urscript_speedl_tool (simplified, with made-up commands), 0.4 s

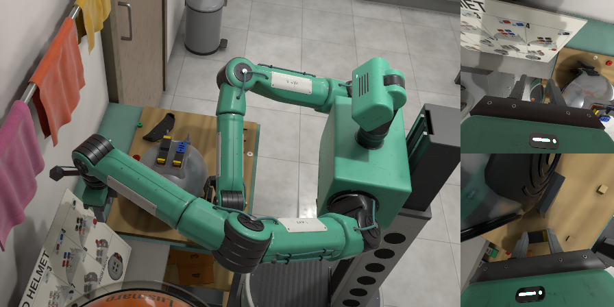R 64 1308 845, -20 93 31, 84 0 54, 39. L -215 1038 689, 1 100 0, 11 0 99, 45. Base. Camera 1350, 7 75 65, 100 -10 0

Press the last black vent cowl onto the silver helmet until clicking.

right: speedl(in_tool([0.065, -0.005, -0.171, 0.11, -0.05, -0.45]), a=5)
right: rq_move(189)
left: speedl(in_tool([0.000, 0.000, 0.000, 0.00, 0.00, 0.00]), a=5)
left: rq_move(150)
set_base([0.000, 0.000, 0.000])
